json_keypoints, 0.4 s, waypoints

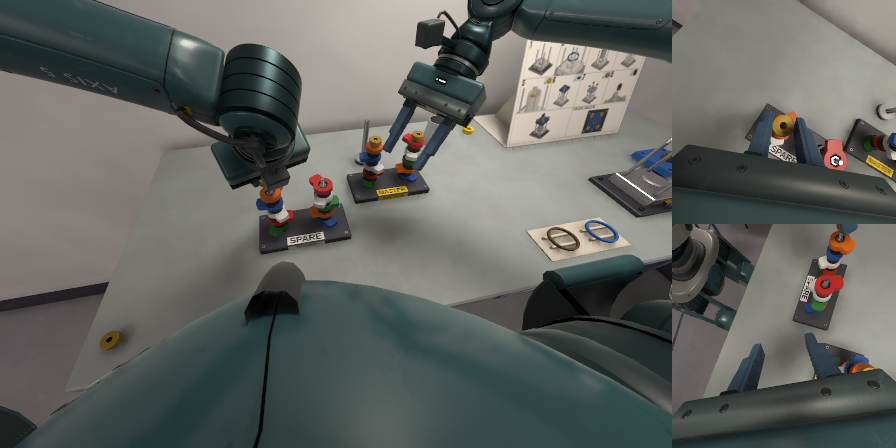R 394 -192 194, -29 50 -82, 87 50 0, 54. L 417 47 166, 54 19 -82, 34 -94 1, 27. Base. Head -11 53. Camera 102 -15 427, 58 -12 -80, -20 -98 0
{"right": {"points": [428.4, -252.1, 291.6, 362.0, -210.2, 193.5, 426.1, -173.3, 193.8]}, "left": {"points": [352.2, 24.6, 264.6, 425.2, 25.1, 166.5, 409.2, 69.0, 166.0]}, "base": [0.0, 0.0, 0.000], "head": [-0.199, 0.932]}

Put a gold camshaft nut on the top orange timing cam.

{"right": {"points": [428.5, -252.1, 291.8, 362.3, -210.3, 193.6, 426.4, -173.4, 194.0]}, "left": {"points": [352.4, 24.6, 255.1, 421.0, 37.6, 157.0, 414.2, 56.4, 156.7]}, "base": [-0.2, -0.1, 0.000], "head": [-0.201, 0.929]}
